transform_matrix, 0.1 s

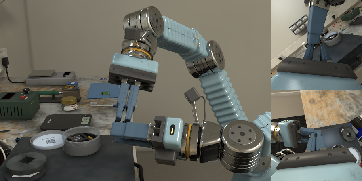R 570 -252 960, 63 32 -71, 62 -75 21, 7. L 582 -252 926, 45 -89 0, -63 -32 -70, 24. Camera 968 149 1181, -70 -65 -29, -68 73 -1
right matrix: 0.466 0.625 0.626 0.570 0.576 -0.752 0.321 -0.252 0.671 0.211 -0.711 0.960; gripper: 0.007
left matrix: -0.629 -0.633 0.451 0.582 -0.318 -0.320 -0.892 -0.252 0.709 -0.705 0.001 0.926; gripper: 0.024

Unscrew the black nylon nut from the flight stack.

right matrix: 0.705 0.331 0.628 0.572 0.152 -0.935 0.322 -0.256 0.693 -0.132 -0.709 0.960; gripper: 0.008
left matrix: -0.628 -0.634 0.451 0.582 -0.316 -0.321 -0.893 -0.252 0.711 -0.703 0.002 0.927; gripper: 0.013
